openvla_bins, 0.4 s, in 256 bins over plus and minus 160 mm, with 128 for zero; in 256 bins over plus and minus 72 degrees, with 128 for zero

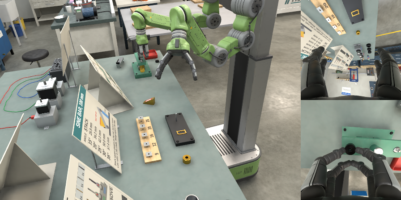R -44 -280 1574, 9 84 54, -26 -50 82, 21, tips 18 -20 147, 18 18 146, -18 5 142, -18 -6 142. L 104 -96 977, -8 99 -11, 97 5 -23, 126, tips 18 74 147, 18 -74 147, -18 -74 147, -18 74 147. Base. Camera 737, -8 -84 -54

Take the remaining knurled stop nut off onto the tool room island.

137 119 127 130 155 145 12 128 128 128 128 128 128 128 128 128 128 128 128 128 128 128 128 128 128 255 128 128 128 128 128 128 128 128 128 128 128 128 128 128 128
